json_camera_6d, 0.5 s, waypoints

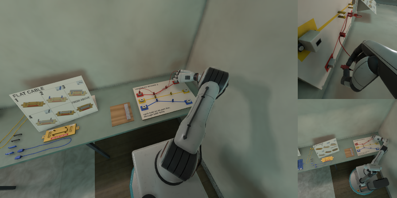R 274 -220 1065, -22 -37 90, -97 14 -18, 3, tips 25 49 154, 26 81 157, 9 65 88, -15 62 79, -32 60 71. Base. Camera 1580, 0 -62 -79
{"arm": {"position": [0.274, -0.220, 1.065], "rotation": [0.062, 0.918, 0.392, -0.974, 0.142, -0.177], "gripper": 0.003, "thumb": [0.025, 0.049, 0.154], "index": [0.026, 0.081, 0.157], "middle": [0.009, 0.065, 0.088], "ring": [-0.015, 0.062, 0.079], "little": [-0.032, 0.060, 0.071]}, "base": [0.000, 0.000, 0.000]}

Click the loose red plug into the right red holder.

{"arm": {"position": [0.269, -0.209, 1.077], "rotation": [0.008, 0.897, 0.443, -0.969, 0.116, -0.217], "gripper": 0.000, "thumb": [0.028, 0.060, 0.150], "index": [0.028, 0.070, 0.151], "middle": [0.009, 0.064, 0.089], "ring": [-0.015, 0.061, 0.079], "little": [-0.031, 0.059, 0.072]}, "base": [0.000, 0.000, 0.000]}
